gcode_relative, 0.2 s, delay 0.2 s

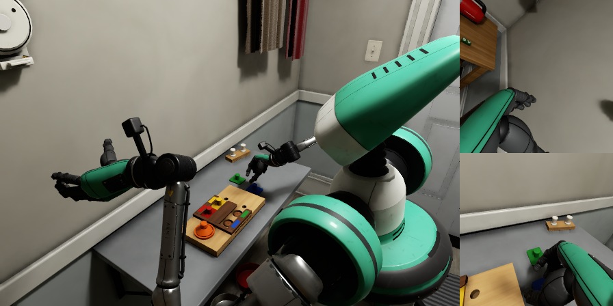R 518 -209 86, 31 42 -86, 81 -58 1, 18, tips 15 24 124, 15 71 126, 6 43 74, -10 40 66, -21 39 59. L 493 396 456, 99 -14 -4, -12 -93 35, 96, tips 15 12 123, 21 -106 124, 4 -106 125, -13 -107 122, -28 -104 102. Base. Camera -78 595 771, 57 -65 -50, -76 -65 -1

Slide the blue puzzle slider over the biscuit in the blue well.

T1 G91 G1 X-1.3 Y-14.3 Z-8.6 A0.3 B0.1 C8.1 S18.7
